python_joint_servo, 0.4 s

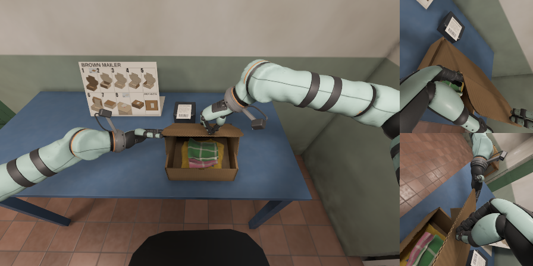R joints 71 54 -61 116 105 -67 8, 403 -46 329, 11 -1 -99, 11 99 1, 0, tips 13 34 105, 18 42 105, 3 41 105. L joints 28 64 -41 121 -103 31 -83, 411 101 306, -3 -100 0, -71 2 70, 81, tips 13 11 103, 17 -90 104, 3 -90 105. Torso joints 374. Base. Head -2 49. Camera 82 -1 702, 64 -2 -77, -3 -100 0
right.servo_j([1.243, 0.947, -1.068, 2.026, 1.841, -1.167, 0.134])
right.gripper.move(0.000)
right.move_thumb(0.013, 0.034, 0.105)
right.move_index(0.018, 0.042, 0.105)
right.move_middle(0.003, 0.041, 0.105)
left.servo_j([0.481, 1.118, -0.719, 2.115, -1.794, 0.537, -1.441])
left.gripper.move(0.081)
left.move_thumb(0.013, 0.011, 0.103)
left.move_index(0.017, -0.090, 0.104)
left.move_middle(0.003, -0.090, 0.105)
torso.move(0.374)
base.move(0.000, 0.000, 0.000)
head.move(-0.029, 0.851)

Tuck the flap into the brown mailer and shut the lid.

right.servo_j([1.200, 0.962, -1.105, 2.123, 1.637, -1.104, 0.197])
right.move_thumb(0.013, 0.037, 0.103)
right.move_index(0.017, 0.039, 0.105)
right.move_middle(0.003, 0.040, 0.105)
left.servo_j([0.479, 1.118, -0.718, 2.113, -1.788, 0.535, -1.449])
left.move_index(0.018, -0.089, 0.104)
head.move(-0.028, 0.849)
